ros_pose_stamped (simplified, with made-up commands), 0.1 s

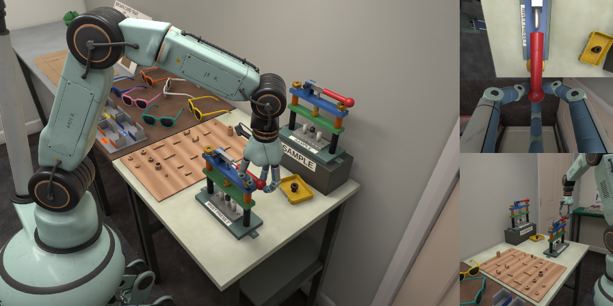R 348 -293 205, 1 3 -100, 87 -50 -1, 23, tips 0 -20 146, 17 9 146, -17 10 146. Base. Camera -127 -754 813, 50 61 -61, 78 -63 0
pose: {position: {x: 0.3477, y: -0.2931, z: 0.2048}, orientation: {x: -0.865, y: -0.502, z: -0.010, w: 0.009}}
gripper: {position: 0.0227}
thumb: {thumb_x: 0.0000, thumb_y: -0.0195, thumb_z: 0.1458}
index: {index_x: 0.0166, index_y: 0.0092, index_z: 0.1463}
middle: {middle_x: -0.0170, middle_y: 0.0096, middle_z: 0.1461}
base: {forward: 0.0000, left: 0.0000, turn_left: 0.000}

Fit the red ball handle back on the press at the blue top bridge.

pose: {position: {x: 0.3483, y: -0.2901, z: 0.2048}, orientation: {x: -0.865, y: -0.502, z: -0.010, w: 0.009}}
gripper: {position: 0.0073}
thumb: {thumb_x: 0.0010, thumb_y: 0.0012, thumb_z: 0.1347}
index: {index_x: -0.0105, index_y: -0.0066, index_z: 0.1273}
middle: {middle_x: 0.0084, middle_y: -0.0059, middle_z: 0.1290}
base: {forward: 0.0001, left: 0.0000, turn_left: 0.000}
